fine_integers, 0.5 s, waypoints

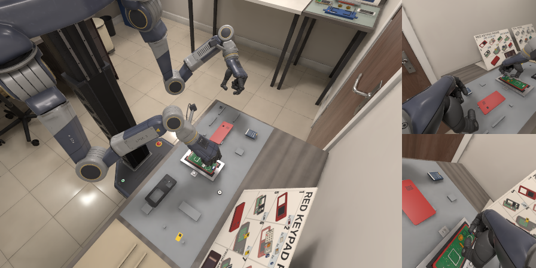R 483 24 45, 1 -5 -100, 96 28 0, 5, tips 18 33 106, 18 61 108, 7 44 74, -9 39 65, -21 39 59. L 409 297 136, 7 -52 -85, -96 21 -20, 21, tips 16 -21 107, 17 -72 108, 6 -43 74, -10 -41 66, -21 -40 60. Base. Camera 685 -276 736, -34 45 -82, 81 58 -2
48338,2415,4538,18553,24808,-515,489,1773,3257,10641,1783,6136,10832,657,4356,7378,-950,3928,6511,-2150,3874,5918,40933,29663,13575,16867,-22203,6813,2130,1645,-2134,10682,1663,-7190,10795,605,-4336,7427,-980,-4054,6608,-2119,-3955,5958,0,0,0

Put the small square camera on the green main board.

46694,-5370,9493,19218,25625,2186,467,1773,3309,10666,1759,6117,10817,650,4394,7236,-950,3928,6518,-2133,3877,5933,39435,30155,11558,14283,-24856,4664,1132,1729,-2604,10638,1818,-6118,10714,606,-4337,7437,-982,-4054,6612,-2083,-3959,5890,50,13,8
